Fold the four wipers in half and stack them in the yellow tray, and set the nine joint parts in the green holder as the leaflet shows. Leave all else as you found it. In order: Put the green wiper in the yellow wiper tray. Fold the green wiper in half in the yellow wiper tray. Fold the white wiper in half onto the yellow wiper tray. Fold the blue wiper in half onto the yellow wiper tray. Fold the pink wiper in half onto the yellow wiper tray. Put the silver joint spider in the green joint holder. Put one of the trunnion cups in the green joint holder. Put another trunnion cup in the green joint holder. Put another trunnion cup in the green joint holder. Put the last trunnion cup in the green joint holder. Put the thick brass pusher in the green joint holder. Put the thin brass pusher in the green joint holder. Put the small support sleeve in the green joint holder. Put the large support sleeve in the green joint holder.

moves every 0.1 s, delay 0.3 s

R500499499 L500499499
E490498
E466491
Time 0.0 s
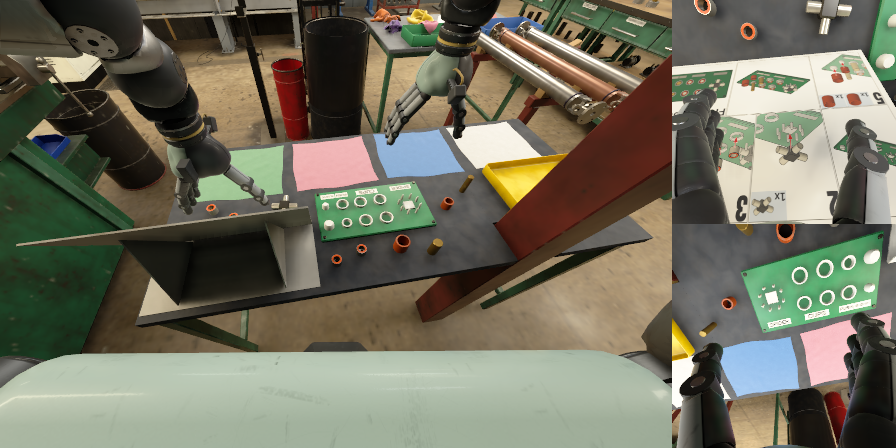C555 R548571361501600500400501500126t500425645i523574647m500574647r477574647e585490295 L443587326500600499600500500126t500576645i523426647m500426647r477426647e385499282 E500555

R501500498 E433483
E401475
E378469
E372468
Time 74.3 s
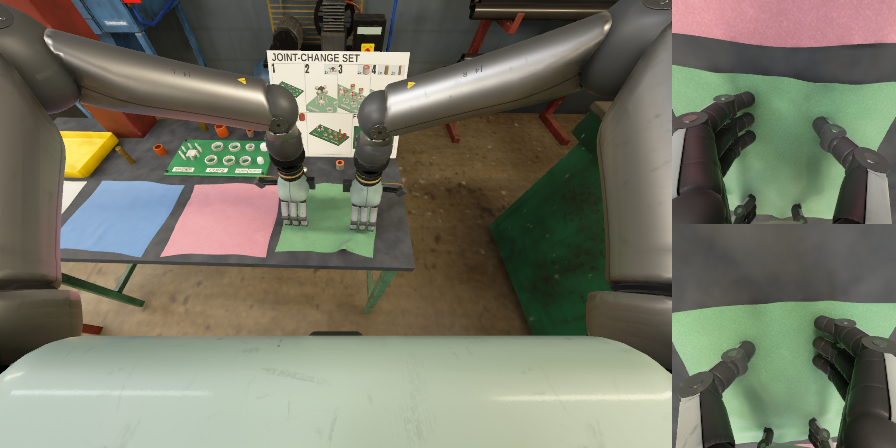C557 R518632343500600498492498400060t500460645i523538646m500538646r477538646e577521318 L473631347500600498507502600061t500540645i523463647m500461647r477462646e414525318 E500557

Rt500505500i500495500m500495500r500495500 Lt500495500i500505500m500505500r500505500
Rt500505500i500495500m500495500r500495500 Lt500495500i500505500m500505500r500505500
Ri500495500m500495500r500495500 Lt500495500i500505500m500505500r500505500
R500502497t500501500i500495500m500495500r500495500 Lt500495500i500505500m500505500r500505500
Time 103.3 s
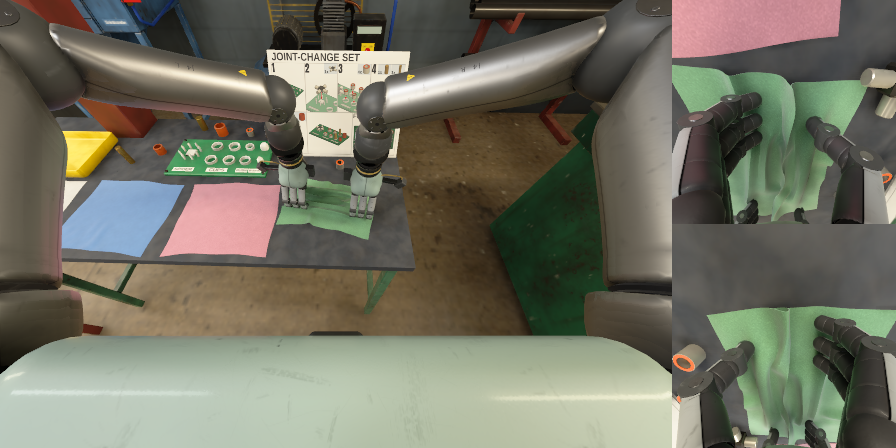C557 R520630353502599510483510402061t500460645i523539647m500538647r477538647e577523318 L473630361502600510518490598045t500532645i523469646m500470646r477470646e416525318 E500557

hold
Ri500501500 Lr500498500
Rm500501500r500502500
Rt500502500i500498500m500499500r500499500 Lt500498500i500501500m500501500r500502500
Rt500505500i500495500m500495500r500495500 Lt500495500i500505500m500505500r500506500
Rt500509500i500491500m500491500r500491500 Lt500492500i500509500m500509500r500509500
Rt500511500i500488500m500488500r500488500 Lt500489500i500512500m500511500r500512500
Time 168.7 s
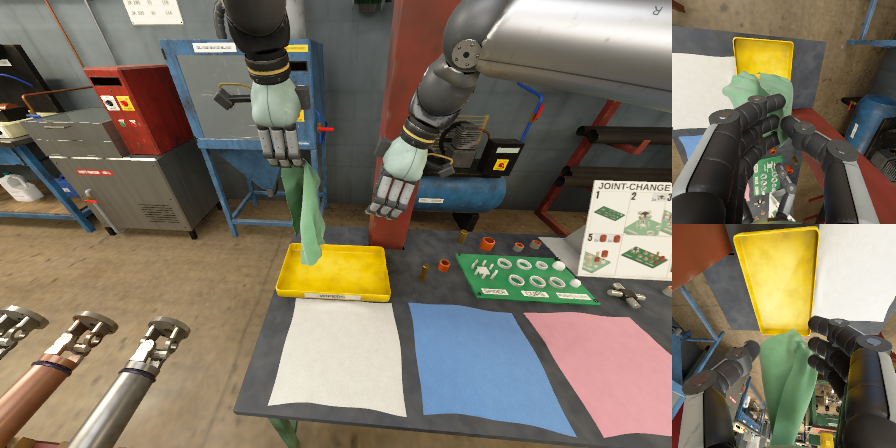C537 R524565357472594516493515401050t500466645i523533647m500533647r477533647e593504288 L476540360502595530507470595000t500506643i523492647m500489646r477492647e424482284 E506537

hold
hold
hold
hold
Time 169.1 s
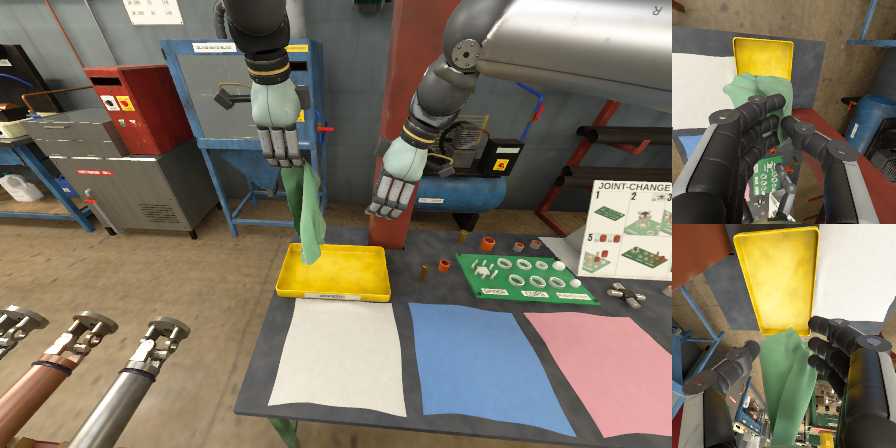C537 R524565357472594516493515401050t500466645i523533647m500533647r477533647e593504288 L476540360502595530507470595000t500506643i523492647m500489646r477492647e424482284 E506537

hold
hold
hold
hold
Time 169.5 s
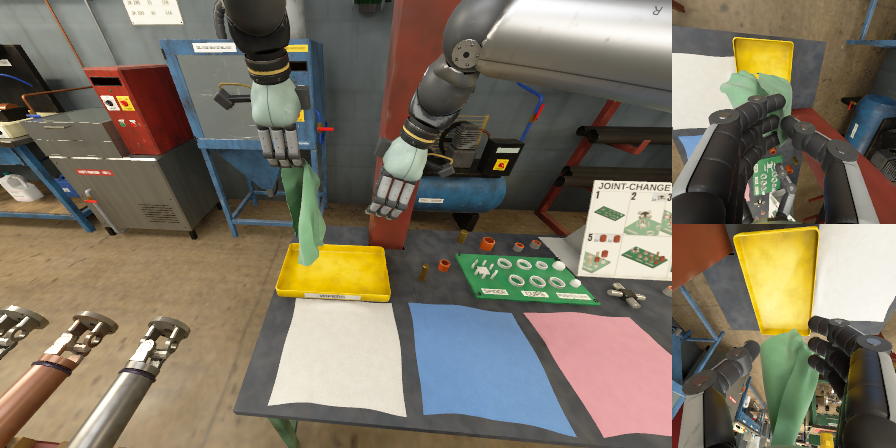C537 R524565357472594516493515401050t500466645i523533647m500533647r477533647e593504288 L476540360502595530507470595000t500506643i523492647m500489646r477492647e424482284 E506537

hold
hold
hold
hold
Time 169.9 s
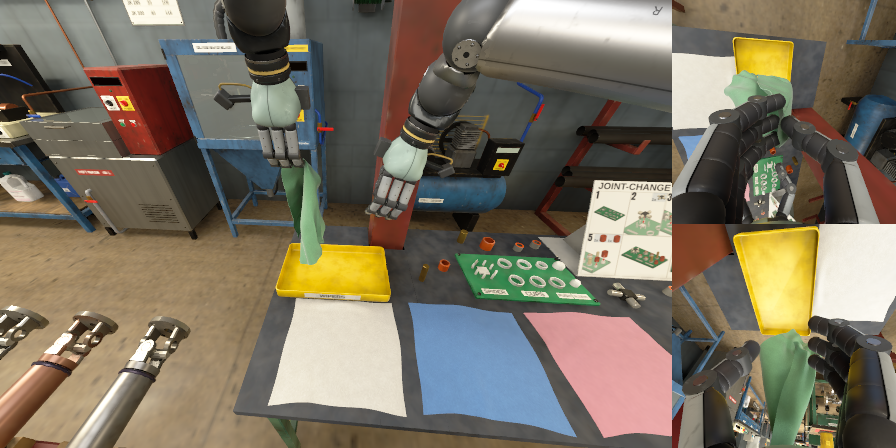C537 R524565357472594516493515401050t500466645i523533647m500533647r477533647e593504288 L476540360502595530507470595000t500506643i523492647m500489646r477492647e424482284 E506537

hold
hold
hold
hold
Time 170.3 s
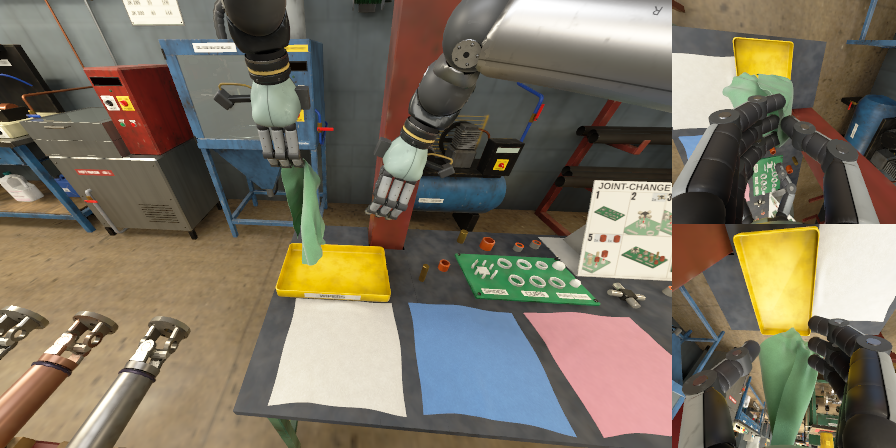C537 R524565357472594516493515401050t500466645i523533647m500533647r477533647e593504288 L476540360502595530507470595000t500506643i523492647m500489646r477492647e424482284 E506537

hold
hold
hold
hold
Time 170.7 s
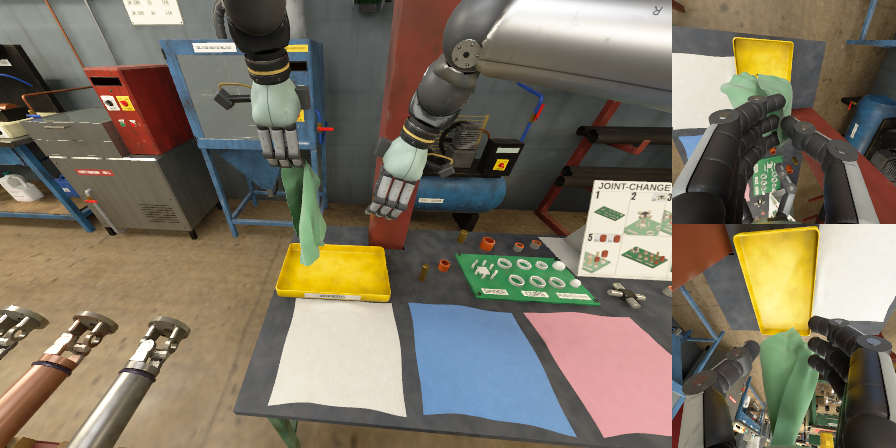C537 R524565357472594516493515401050t500466645i523533647m500533647r477533647e593504288 L476540360502595530507470595000t500506643i523492647m500489646r477492647e424482284 E506537

hold
hold
hold
hold
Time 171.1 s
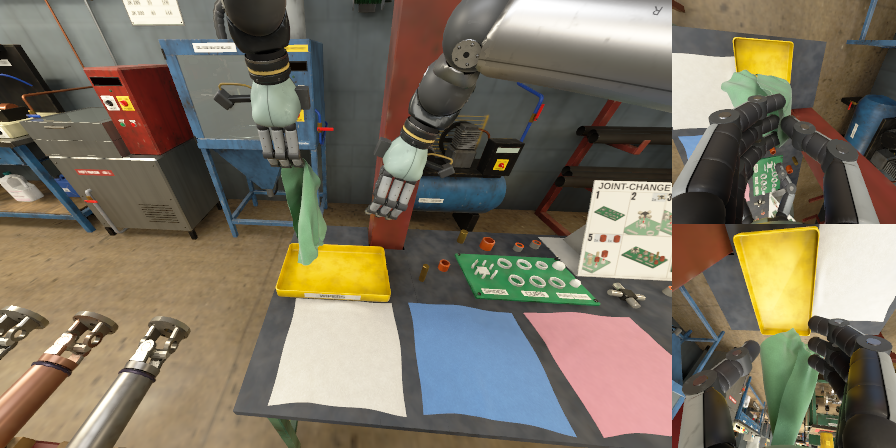C537 R524565357472594516493515401050t500466645i523533647m500533647r477533647e593504288 L476540360502595530507470595000t500506643i523492647m500489646r477492647e424482284 E506537

hold
hold
hold
hold
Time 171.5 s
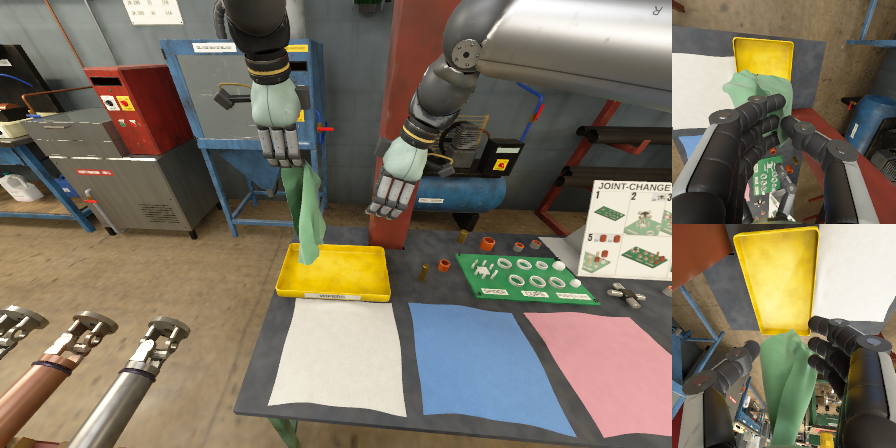C537 R524565357472594516493515401050t500466645i523533647m500533647r477533647e593504288 L476540360502595530507470595000t500506643i523492647m500489646r477492647e424482284 E506537

hold
hold
hold
hold
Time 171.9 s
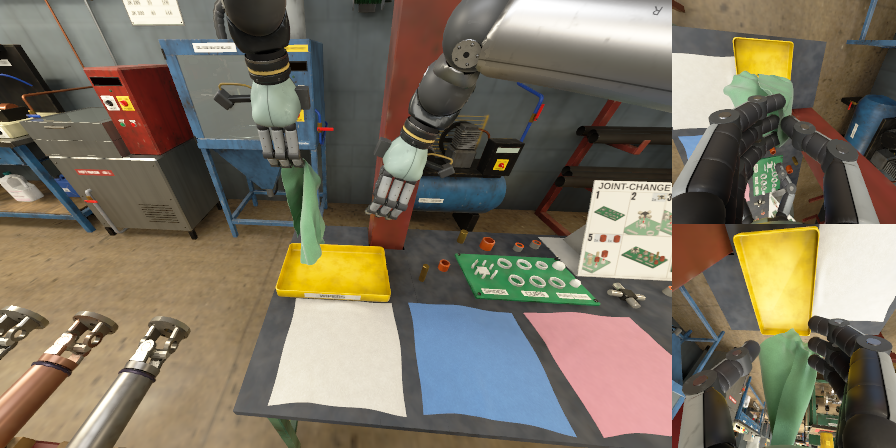C537 R524565357472594516493515401050t500466645i523533647m500533647r477533647e593504288 L476540360502595530507470595000t500506643i523492647m500489646r477492647e424482284 E506537

hold
R498503499500500503500t500504500i500496500m500497500r500496500
R496507499499499508500t500502500i500499500m500499500r500499500
R495511499498499512500t500505499i500497500m500497500r500497500
R494513499499499515500t500502500i500498500r500497500
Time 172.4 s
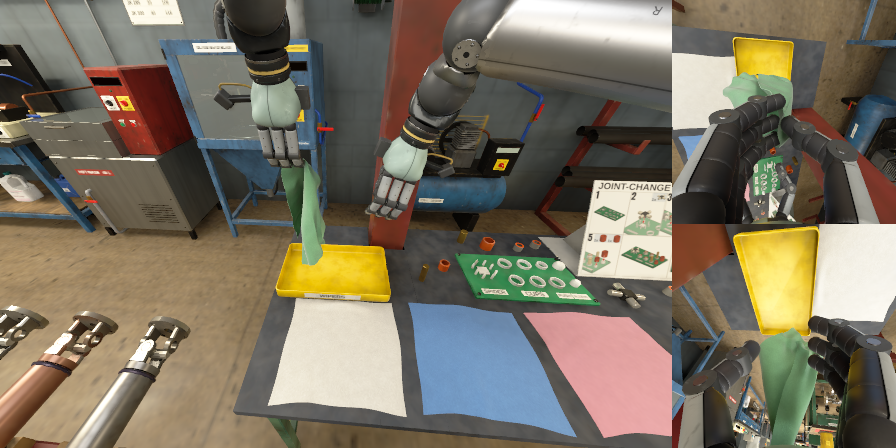C537 R523565357470594516493515401049t500466645i523532647m500533647r477533647e594505288 L476540360502595530507470595000t500506643i523492647m500489646r477492647e424482284 E506537

R493515498499499517500i500499500m500499500r500499500
R492515498498499518500t500505499i500497499m500498499r500497499 L500499498
R491515499498499517500t500501500i500499500m500499500r500499500
R491515499499499517500t500503500i500498500m500498500r500498500
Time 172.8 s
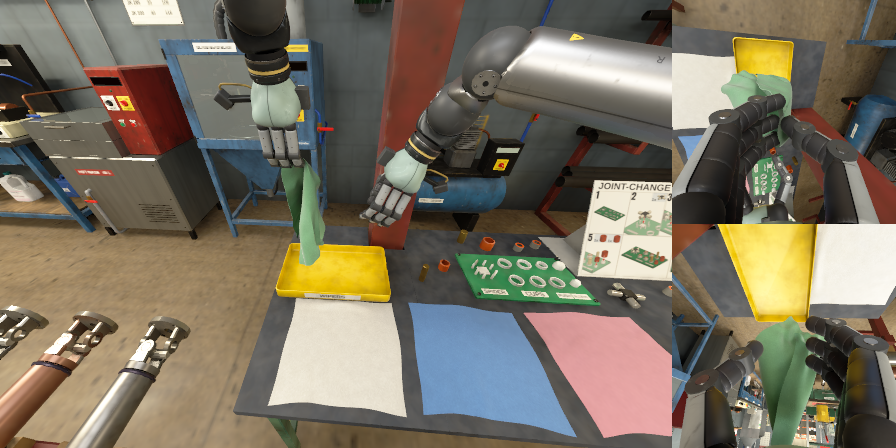C537 R520571357451586514491511401044t500469645i523530647m500530647r477530647e605516289 L476541360502595530507470595000t500506643i523492647m500489646r477492647e424482284 E506537

R491516499499499518500t500499500r500499500
R492516499499499518500
R492516499499498517500t500499500
R491516499499499517500
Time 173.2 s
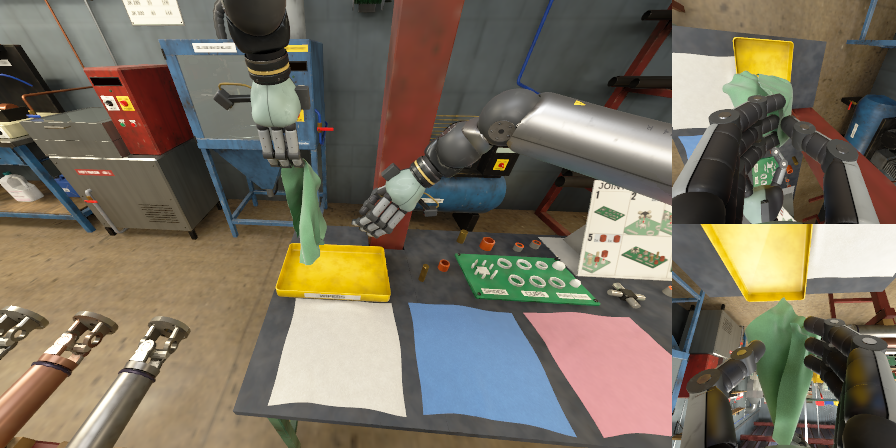C537 R516577357433573511491507401040t500471645i523528647m500529646r477528647e612528289 L476540360502595530507470595000t500506643i523492647m500489646r477492647e424482284 E506537

R491515499499499516500
R493513499499499514500e507526498
R494509499499499511500
R496506498499500508500
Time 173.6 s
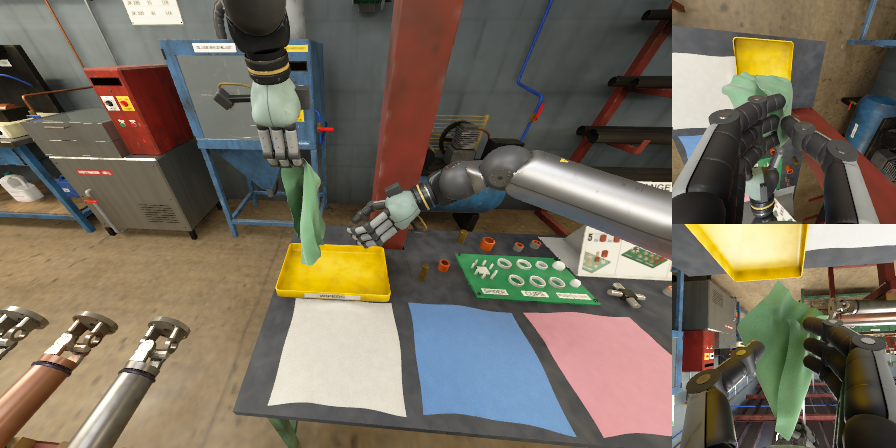C537 R512584357416554509491502400040t500471645i523528647m500528646r477528646e619544288 L476540360502595530507470595000t500506643i523492647m500489646r477492647e424482284 E506537

R498503498
R499501499500500501500
hold
hold
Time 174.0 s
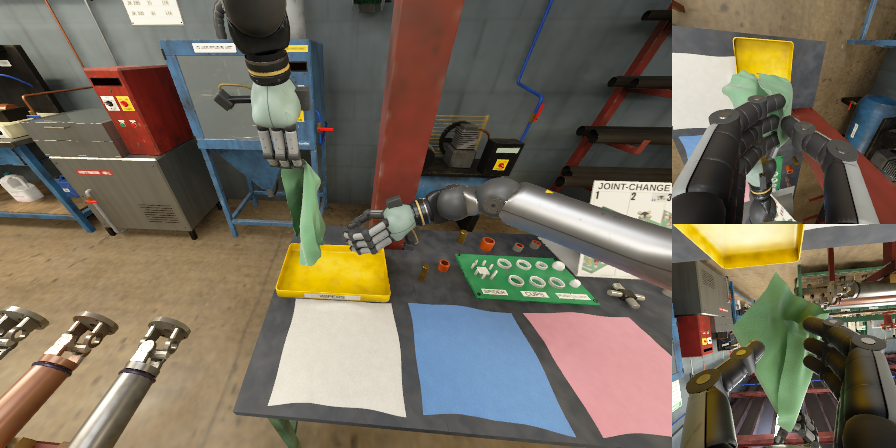C537 R510588356409541507492500400040t500471645i523528647m500528646r477528646e621554286 L476541360502595530507470595000t500506643i523492647m500489646r477492647e424482284 E506537

hold
hold
hold
hold
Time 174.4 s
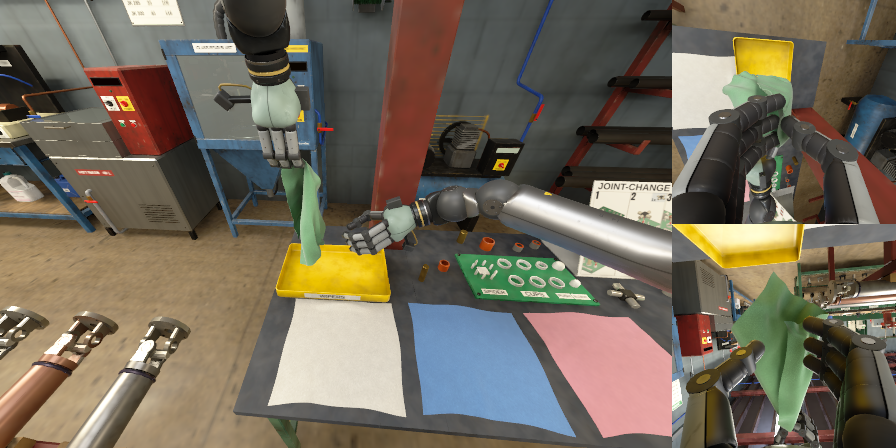C537 R510588357409541507492500400040t500471645i523528647m500528646r477528646e621554287 L476541360502595530507470595000t500506643i523492647m500489646r477492647e424482284 E506537

hold
R498499498 L499499499500503500500
R497499496500499501500 L499499499500506500500
R496500495500498501500 L499499499500509500500
R495500495500497501500 L499499499500512500500
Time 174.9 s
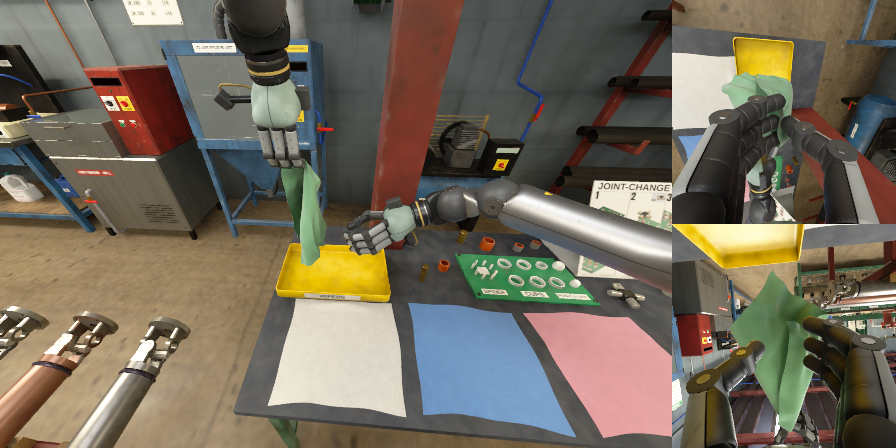C537 R510588357409541507492500400040t500471645i523528647m500528646r477528646e621554287 L476541360502595530507470595000t500506643i523492647m500489646r477492647e424482284 E506537

R495500494500497501500 L498499499500513500500
R495500494500498502500 L498500499500513499500
R495500494501498502500 L499499498501513499500
R495500494501498501500 L499499498501513500500
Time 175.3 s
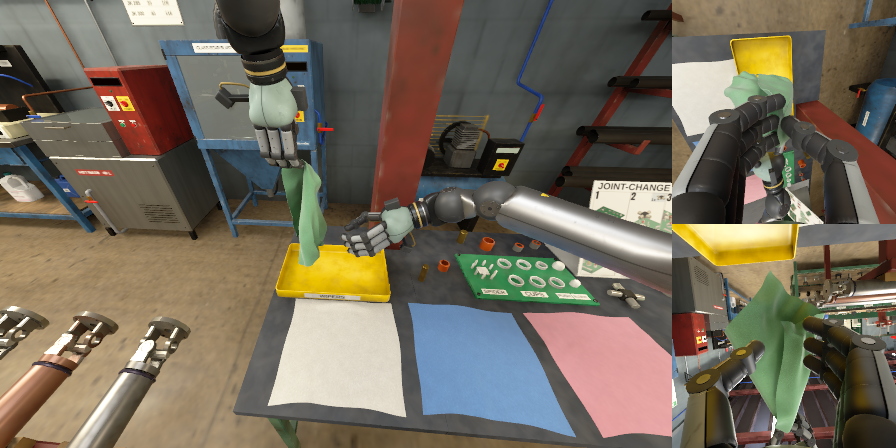C537 R508588355408540504496499400040t500471645i523528647m500528646r477528646e620555287 L475541360507596529524471593000t500506643i523492647m500489646r477492647e421483283 E506537

R495500494500498501500 L499499499500513500500
R495500494500497501500 L499500500500513500500
R496500494500497502500 L499500499500512500500
R495500494500498502500 L499499499500512500500
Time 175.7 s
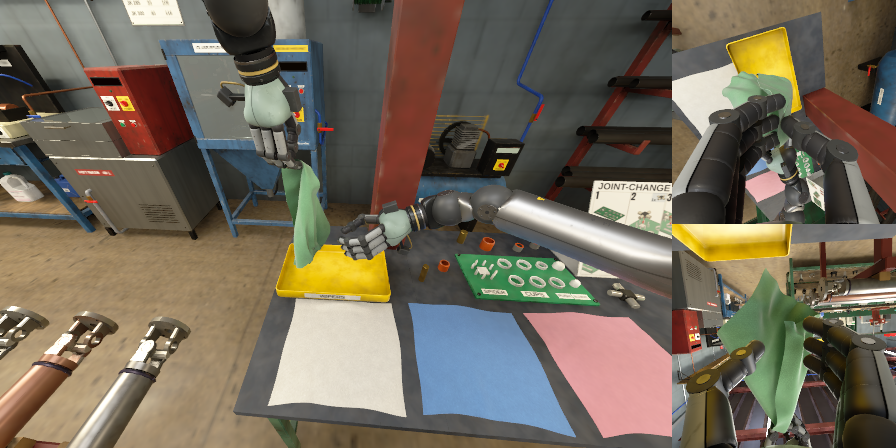C537 R506588352407537501499500400040t500471645i523528647m500528646r477528646e620556288 L475541360513595527542470586000t500506643i523492647m500489646r477492647e418484283 E506537

R495500494500498501500 L499499499500513500500
R495500494500497501500 L499499498500513500500e498505506
R496500494500498501500 L499499499500513500500
R496501494500498502500 L499500500500513500500
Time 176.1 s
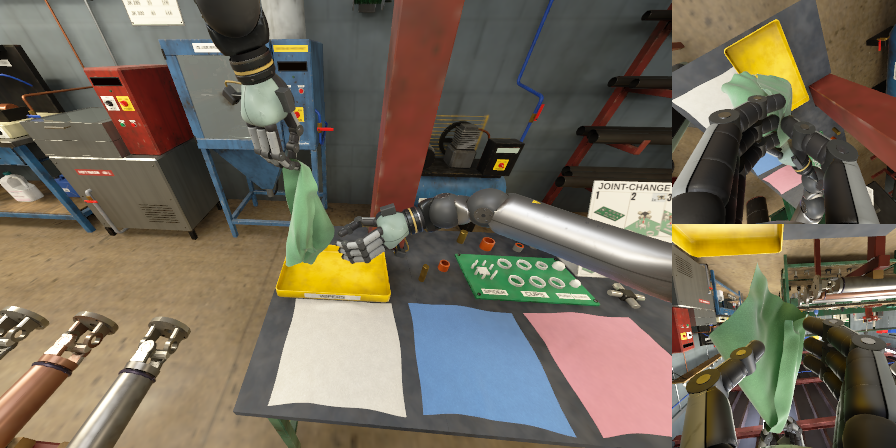C537 R504589350406535497503500400040t500471645i523528647m500528646r477528646e620557288 L475541360518595524558470576000t500506643i523492647m500489646r477492647e416484283 E506537

R496500494500497502500 L500500499500513500500
R496500494 L500499499500512500500
R495500494500498501500 L499499499500512500500
R496500495500498501500 L499499499500510500500
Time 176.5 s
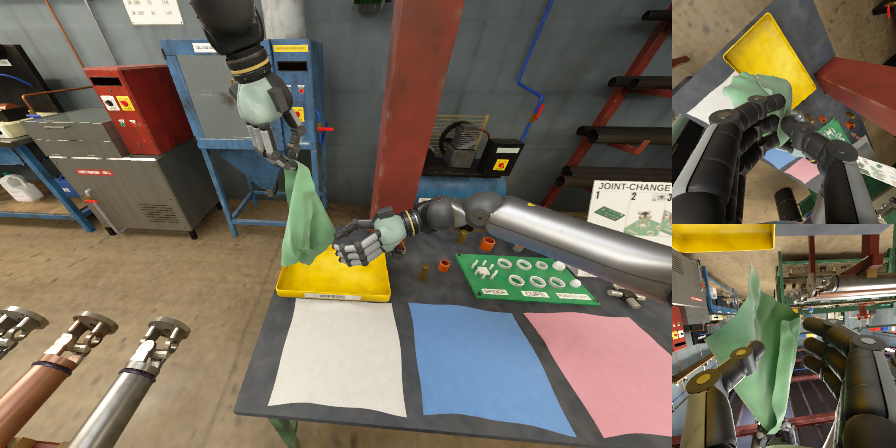C537 R502589348406533494507500400040t500471645i523528647m500528646r477528646e619558289 L475541360522596520572470563000t500506643i523492647m500489646r477492647e415485284 E506537

R497499496 L499499499500508500500
R498499497500499501500 L499500499500506500500
L500500498
hold
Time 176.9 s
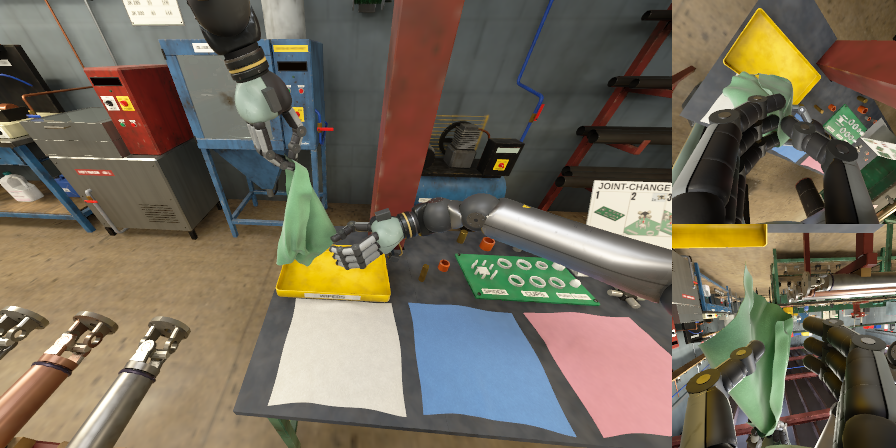C537 R501589346406532491509500400040t500471645i523528647m500528646r477528646e619559289 L475541360525596516580471552000t500506643i523492647m500489646r477492647e415485284 E506537

R499499498
hold
hold
hold
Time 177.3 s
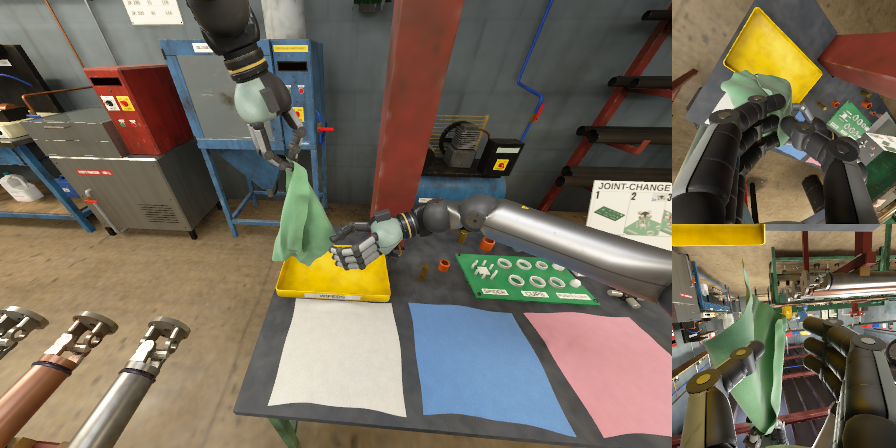C537 R500589346405531491510500400040t500471645i523528647m500528646r477528646e618559289 L475541360525596515582471550000t500506643i523492647m500489646r477492647e415485285 E506537

hold
hold
hold
hold
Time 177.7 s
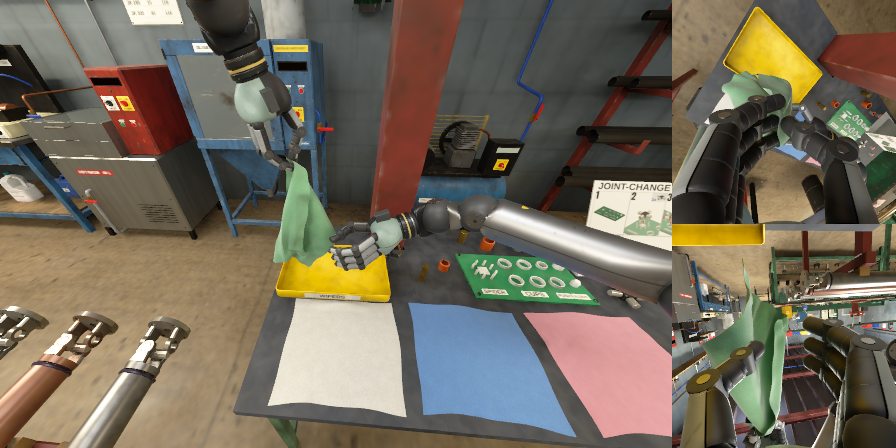C537 R500589346405531491510500400040t500471645i523528647m500528646r477528646e618559289 L475541360525596515582471550000t500506643i523492647m500489646r477492647e415485285 E506537

hold
hold
hold
hold
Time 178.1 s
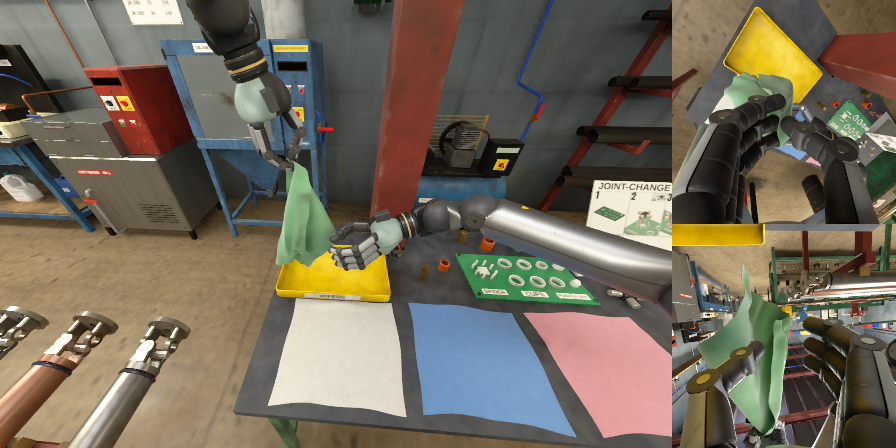C537 R500589346405531491510500400040t500471645i523528647m500528646r477528646e618559289 L475541360525596515582471550000t500506643i523492647m500489646r477492647e415485285 E506537

hold
hold
hold
hold
hold
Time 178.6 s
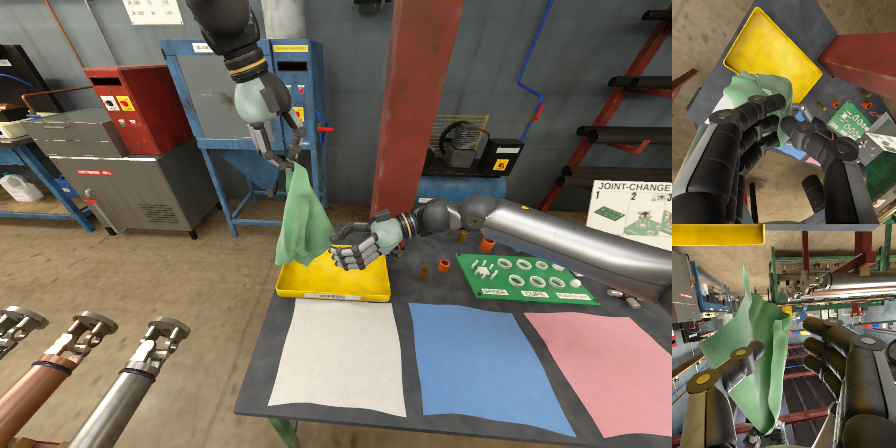C537 R500589346405531491510500400040t500471645i523528647m500528646r477528646e618559289 L475541360525596515582471550000t500506643i523492647m500489646r477492647e415485285 E506537

hold
hold
hold
hold
hold
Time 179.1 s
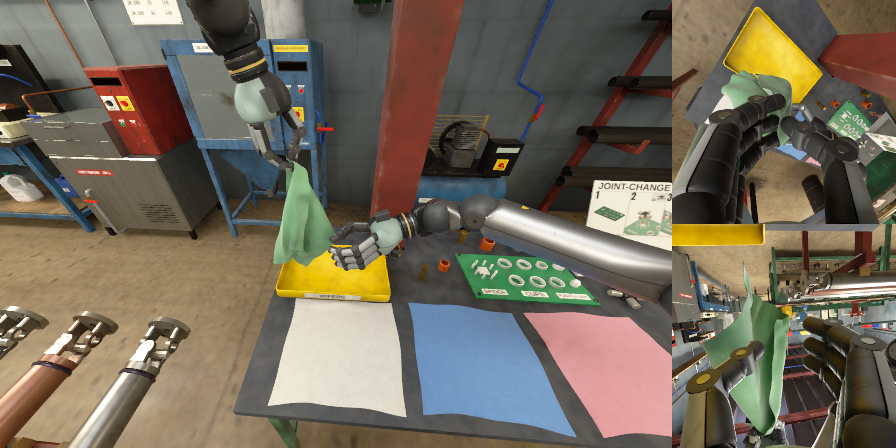C537 R500589346405531491510500400040t500471645i523528647m500528646r477528646e618559289 L475541360525596515582471550000t500506643i523492647m500489646r477492647e415485285 E506537

hold
hold
hold
hold
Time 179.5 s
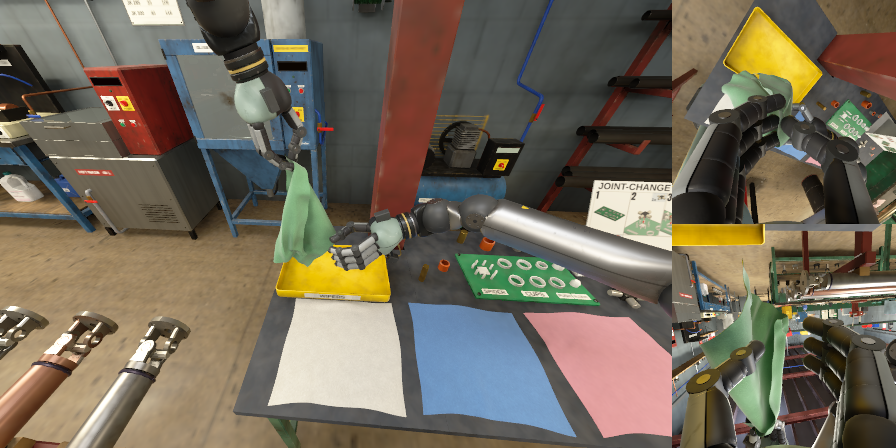C537 R500589346405531491510500400040t500471645i523528647m500528646r477528646e618559289 L475541360525596515582471550000t500506643i523492647m500489646r477492647e415485285 E506537

hold
hold
R494499501t500502500i500497500m500497500r500497500
R487498502t500501500i500499500m500499500r500499500
R479497503t500504500i500498500m500498500r500498500 L499499499
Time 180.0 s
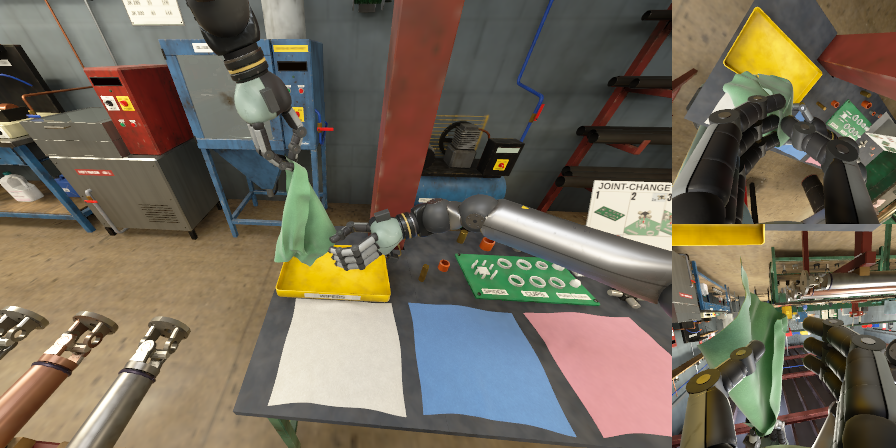C537 R500589346405531491510500400040t500471645i523528647m500528646r477528646e618559289 L475541360525596515582471550000t500506643i523492647m500489646r477492647e415485285 E506537

R475497503t500502500i500498500m500498500r500498500
R472498502501500499500t500501500i500499500m500499500r500499500
R473499501t500504500i500497500m500497500r500497500
R475500498t500499500i500501500m500501500r500501500
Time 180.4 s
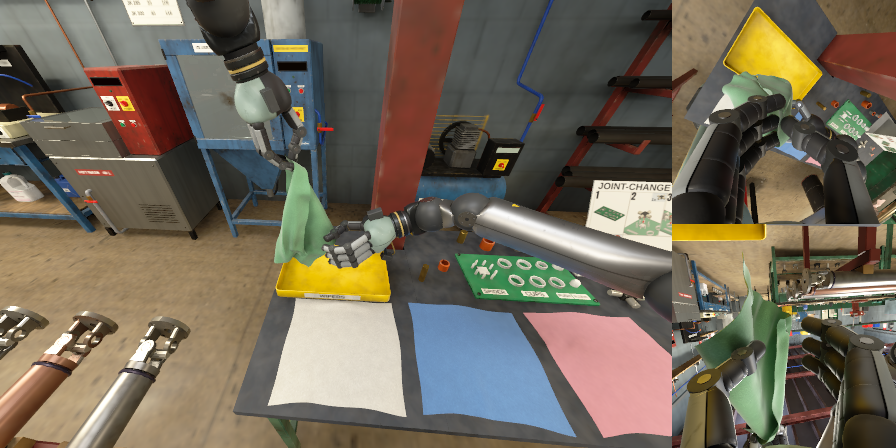C537 R494588347405531491510500400036t500473645i523526647m500526646r477526646e613560294 L475541360525596515582471550000t500506643i523492647m500489646r477492647e415485285 E506537

R478501497t500503500i500498500m500499500r500499500e486500510
R483500497t500500501i500500501
R487500497i500499500
Rt500499500
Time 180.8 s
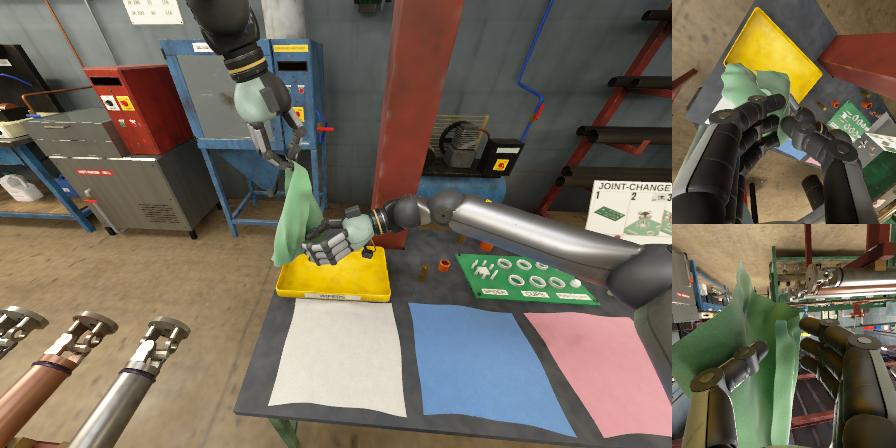C537 R484588348406532491510500400032t500475645i523524646m500524646r477524646e608560298 L475541360525596515582471550000t500506643i523492647m500489646r477492647e416485284 E506537

R498499498
Ri500501500
Ri500501500
hold
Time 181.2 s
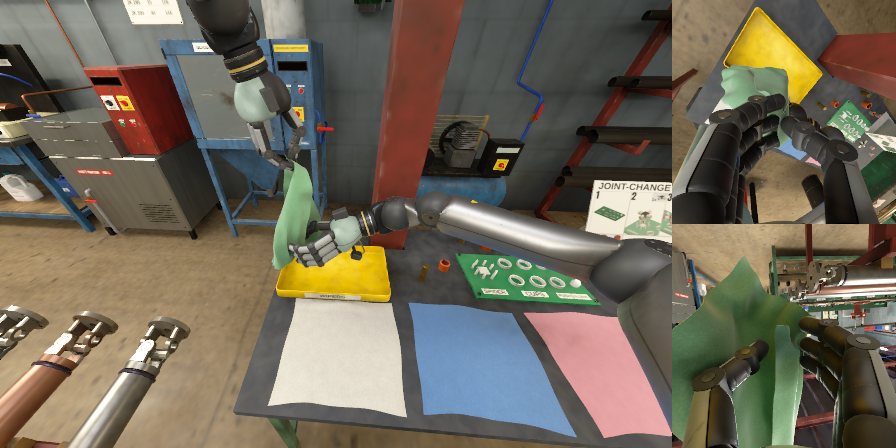C537 R478589347406532491510500400032t500475645i523523647m500524646r477524646e605560300 L475541360525596515582471550000t500506643i523492647m500489646r477492647e416485284 E506537

hold
hold
hold
hold
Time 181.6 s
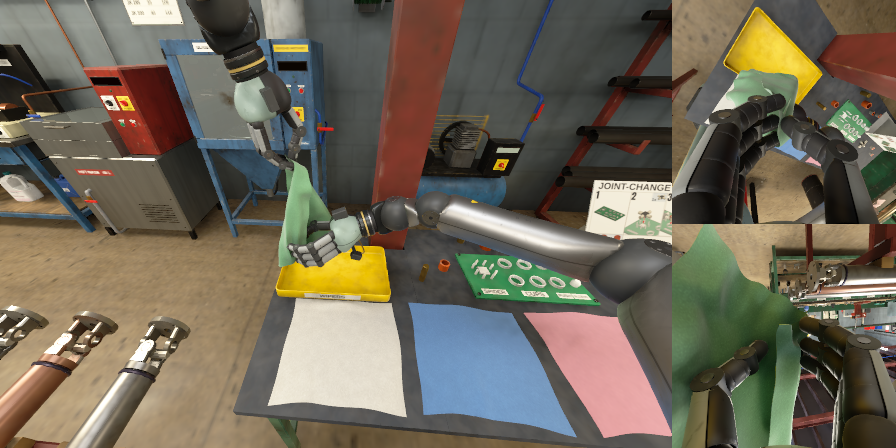C537 R478589347406532491510500400033t500474645i523524647m500524646r477524646e605560300 L475540360525596515582471550000t500506643i523492647m500489646r477492647e416485284 E506537

hold
hold
hold
hold
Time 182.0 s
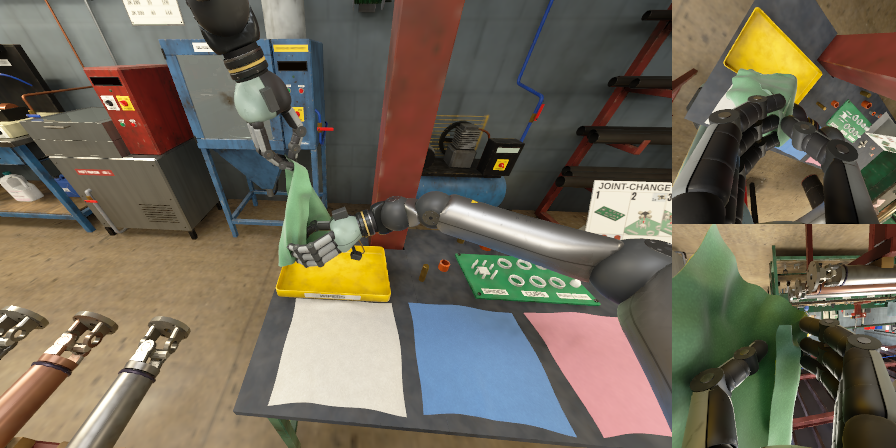C537 R478589347406532491510500400033t500474645i523524647m500524646r477524646e605560300 L475541360525596515582471550000t500506643i523492647m500489646r477492647e416485284 E506537

hold
hold
hold
hold
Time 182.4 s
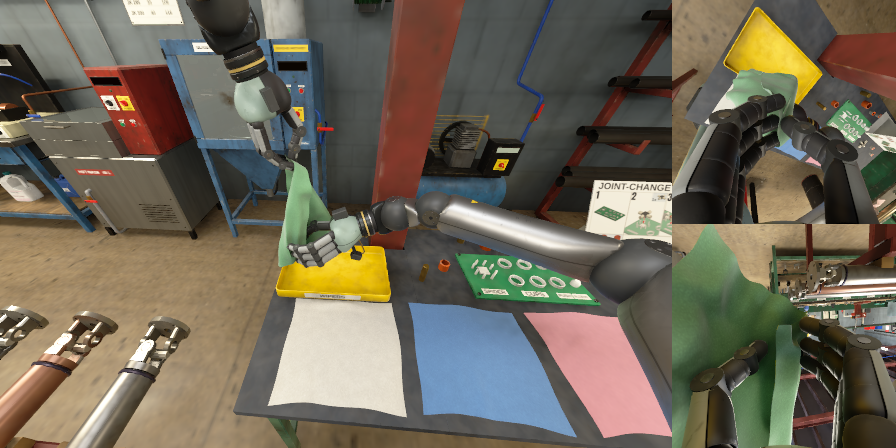C537 R478589347406532491510500400033t500474645i523524647m500524646r477524646e605560300 L475541360525596515582471550000t500506643i523492647m500489646r477492647e416485284 E506537

hold
Rt500502500i500497500m500498500r500498500
Rt500506500i500495500m500494500r500494500
Rt500509500m500491500r500496500
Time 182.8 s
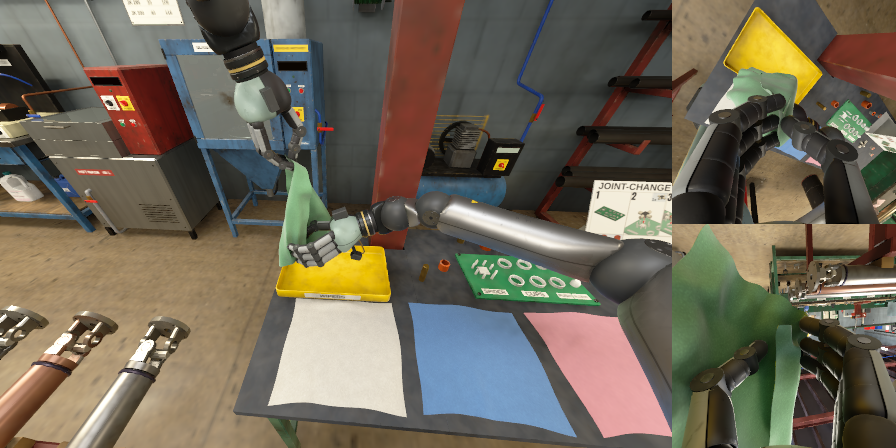C537 R478589347406532491510500400033t500474645i523524647m500524646r477524646e605560300 L475541360525596515582471550000t500506643i523492647m500489646r477492647e416485284 E506537

Rt500504500i500495500m500496500r500496500
Rt500505500i500495500m500496500r500496500
Rt500504500i500495500m500497500r500496500
Rt500501500i500499500m500500501r500501500
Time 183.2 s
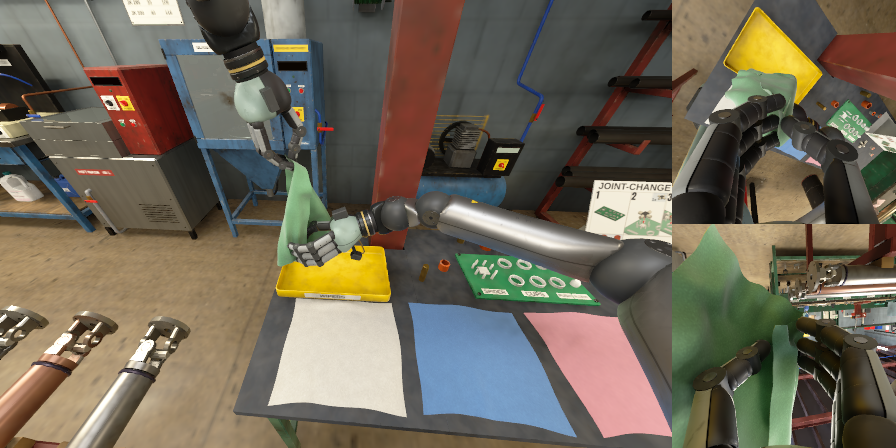C537 R478589347406532491510500400024t500478645i523520647m500520646r477520646e605560300 L475541360525596515582471550000t500506643i523492647m500489646r477492647e416485284 E506537

Rt500504499i500498500m500498500r500499500
Rt500507498i500496499m500496499r500497499
Rt500508497m500495498r500495499
Rt500507498i500496499
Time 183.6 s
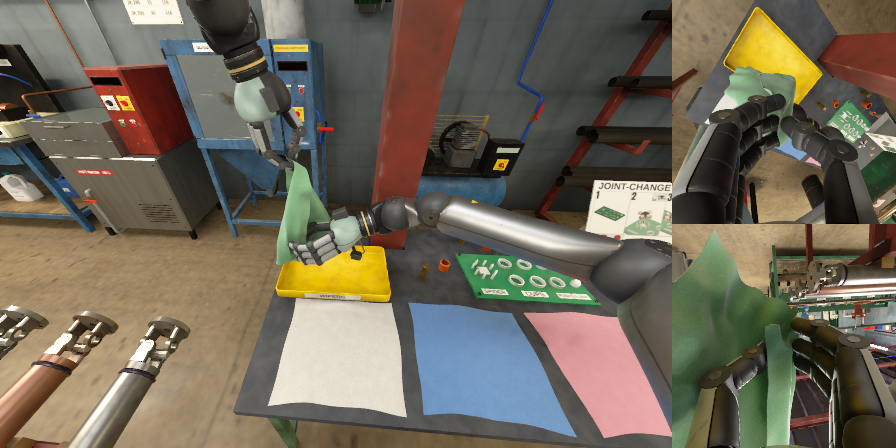C537 R478589347406532491510500400016t500483645i523516647m500516647r477517646e605560300 L475541360525596515582471550000t500506643i523492647m500489646r477492647e416485284 E506537

Rt500504499m500497499
Rt500501500m500499500
Rt500498501m500500501
Ri500501500
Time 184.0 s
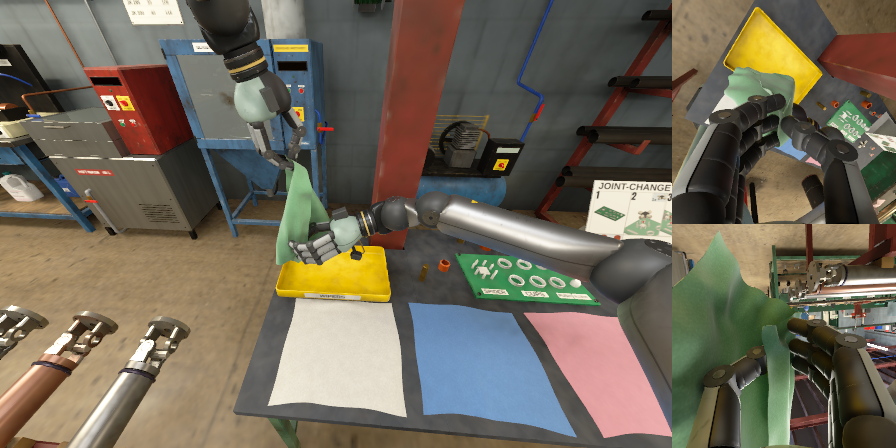C537 R478589347406532491510500400005t500490642i523512646m500512645r477513646e605560300 L475541360525596515582471550000t500506643i523492647m500489646r477492647e416485284 E506537

Rt500497502r500500501
Ri500501501r500501501
Rt500498501m500501500
Rt500502501i500498500m500497500r500498500
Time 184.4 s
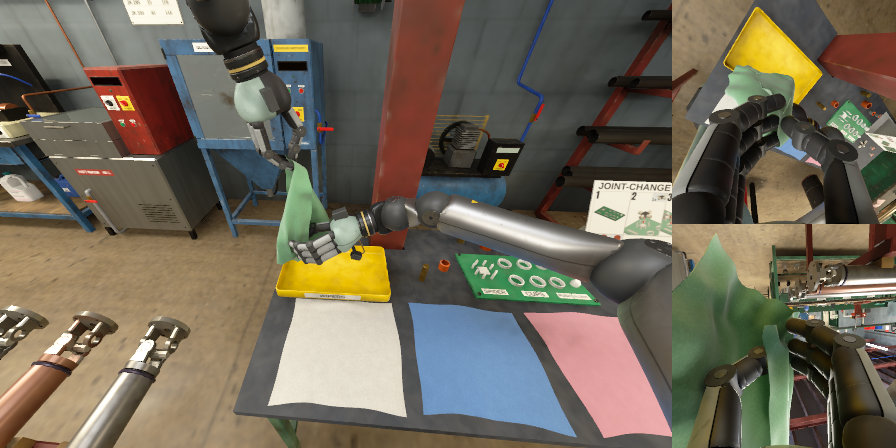C537 R478589347406532491510500400005t500489643i523512646m500512646r477513646e605560300 L475541360525596515582471550000t500506643i523492647m500489646r477492647e416485284 E506537

Rt500508498i500498501m500495498
Rt500508497i500498500
Rt500508497i500498501m500495498r500498501
Rt500507497i500497500m500495498r500498500
hold
Rr500497500
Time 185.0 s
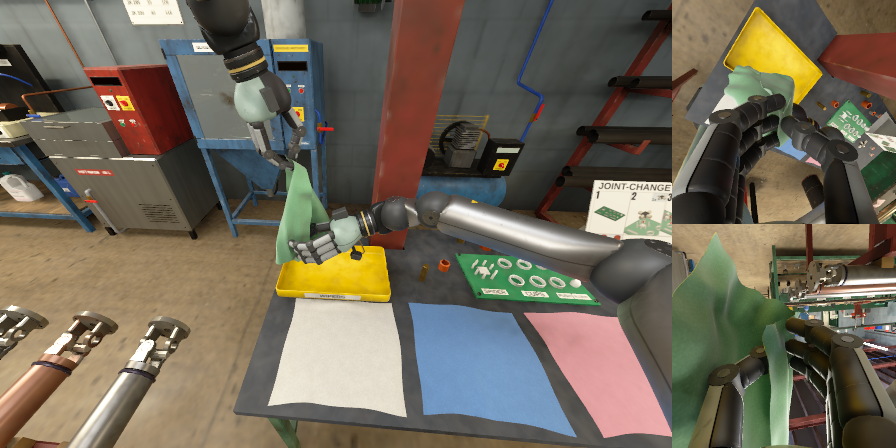C537 R478589347406532491510500400000t500492643i523511647m500509645r477512646e605560300 L475541360525596515582471550000t500506643i523492647m500489646r477492647e416485284 E506537

hold
hold
hold
Rm500495498
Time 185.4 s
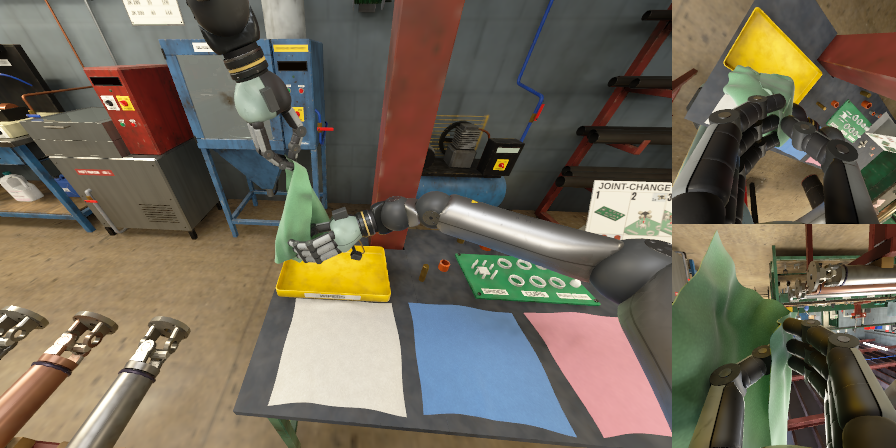C537 R478589347406532491510500400000t500494643i523508647m500510645r477509647e605560300 L475541360525596515582471550000t500506643i523492647m500489646r477492647e416485284 E506537

hold
hold
hold
hold
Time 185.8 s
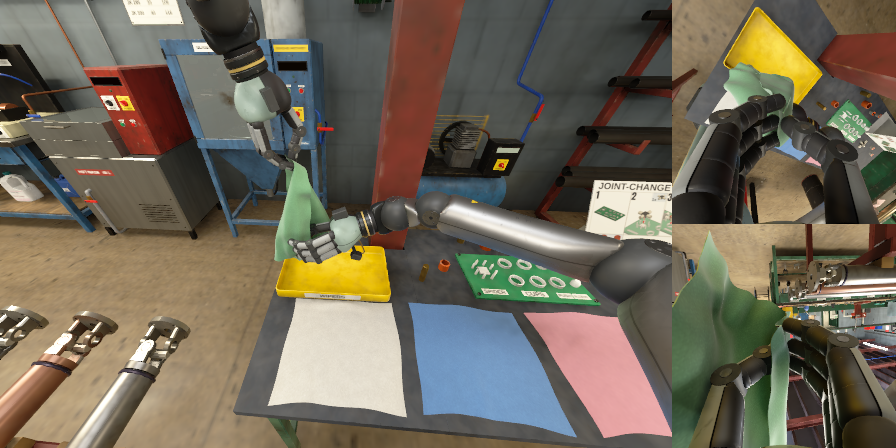C537 R478589347406532491510500400000t500495642i523508647m500510646r477508647e605560300 L475541360525596515582471550000t500506643i523492647m500489646r477492647e416485284 E506537

hold
hold
hold
hold
